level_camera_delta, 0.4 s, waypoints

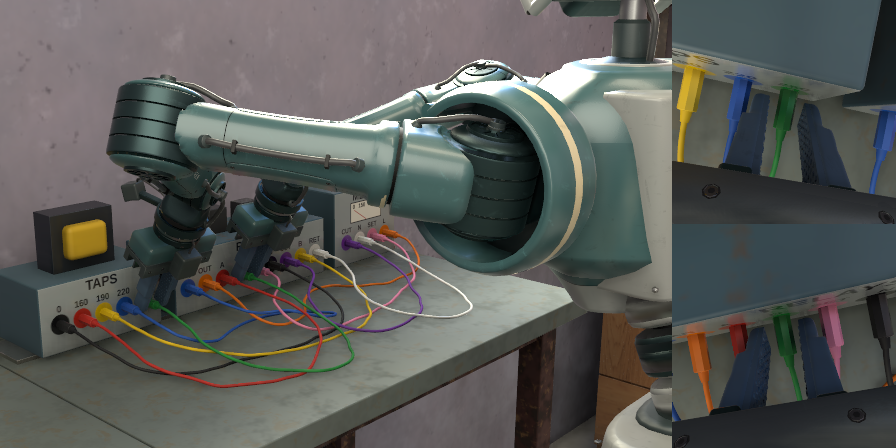R -135 417 1370, -37 87 33, 68 2 73, 23. L -255 418 1240, -37 86 34, 68 0 73, 23. Base. Camera 1253, 0 24 97, 100 0 0

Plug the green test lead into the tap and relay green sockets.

R530457491500500500500 L518464487 B500500500
